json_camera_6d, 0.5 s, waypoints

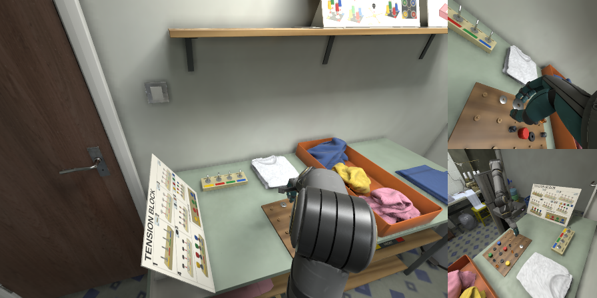R 260 187 727, 0 83 56, 17 -55 82, 21, tips 13 22 104, 20 55 105, 6 57 105. Base. Camera 1483, 0 -83 -56
{"arm": {"position": [0.260, 0.187, 0.727], "rotation": [-0.986, -0.093, 0.141, 0.169, -0.548, 0.819], "gripper": 0.021, "thumb": [0.013, 0.022, 0.104], "index": [0.020, 0.055, 0.105], "middle": [0.006, 0.057, 0.105]}, "base": [0.000, 0.000, 0.000]}

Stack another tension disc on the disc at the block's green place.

{"arm": {"position": [0.114, 0.101, 0.849], "rotation": [-0.999, 0.028, -0.034, -0.044, -0.558, 0.828], "gripper": 0.007, "thumb": [0.014, 0.030, 0.102], "index": [0.019, 0.051, 0.104], "middle": [0.005, 0.053, 0.103]}, "base": [0.000, 0.000, 0.000]}
